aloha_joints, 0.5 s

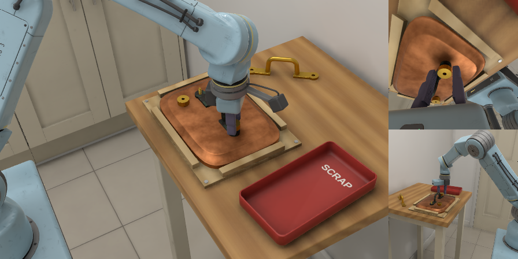R joints -27 38 -58 101 16 73 158, 544 -104 56, 0 -1 -100, -67 -74 1, 33. Torso joints 374. Camera 198 -744 709, 29 69 -67, 89 -45 -8
[-0.467, 0.668, -1.021, 1.759, 0.276, 1.275, 2.749, 0.45, 0.374]

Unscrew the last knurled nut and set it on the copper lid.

[-0.468, 0.676, -1.017, 1.763, 0.289, 1.266, 2.751, 0.20, 0.374]
